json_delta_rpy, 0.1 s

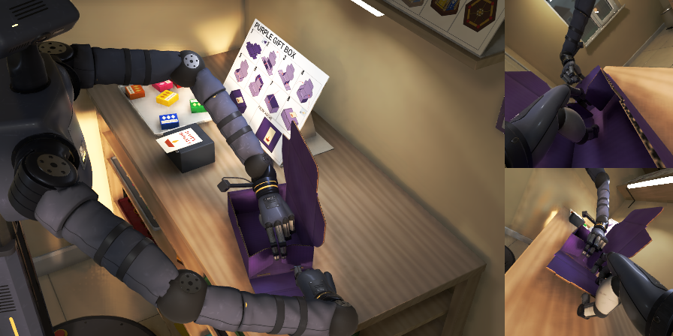R 566 -281 44, -1 42 -91, -4 91 42, 28, tips 17 17 106, 16 77 107, 7 44 74, -10 40 66, -21 39 60. L 548 -110 28, 11 -44 -89, 0 90 -44, 43, tips 15 -21 123, 23 -79 125, 6 -80 125, -10 -40 61, -21 -40 55. Base. Camera 264 -1206 1178, 16 77 -62, 98 -20 0

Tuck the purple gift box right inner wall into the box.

{"right": {"position": {"x": -0.1, "y": 5.1, "z": 13.3}}, "left": {"ring": {"ring_x": 0.0, "ring_y": -1.0, "ring_z": 0.3}, "little": {"little_x": -0.1, "little_y": -1.0, "little_z": 0.6}}}
